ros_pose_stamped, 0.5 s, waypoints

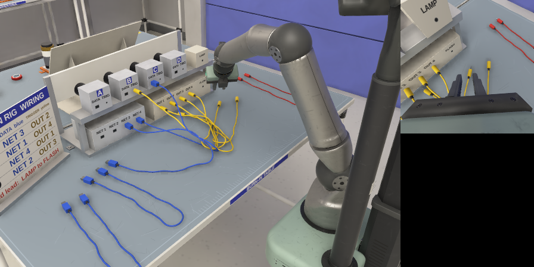R 595 -146 104, 47 -39 -79, -64 -76 0, 25. Base. Camera -270 861 752, 58 -60 -54, -73 -68 -2
pose: {position: {x: 0.5954, y: -0.1460, z: 0.1036}, orientation: {x: 0.889, y: -0.324, z: 0.302, w: 0.112}}
gripper: {position: 0.0248}
base: {forward: 0.0000, left: 0.0000, turn_left: 0.000}

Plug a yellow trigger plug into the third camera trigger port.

pose: {position: {x: 0.5737, y: -0.2258, z: 0.0569}, orientation: {x: 0.849, y: -0.416, z: 0.292, w: 0.142}}
